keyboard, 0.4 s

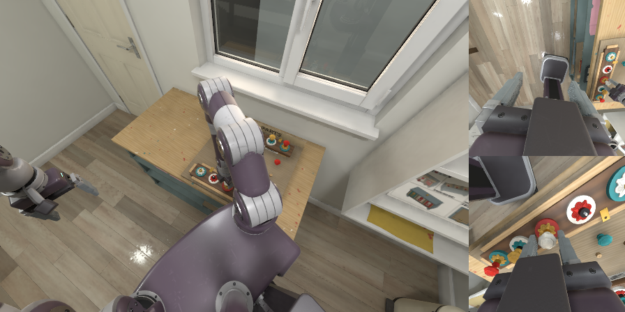R -34 813 363, 0 100 0, -61 0 80, 43. L -451 490 157, 0 100 0, 73 0 68, 94. Base. Head -43 57. Camera 902, 0 84 54, 100 0 0

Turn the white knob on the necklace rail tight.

R> e23 x14
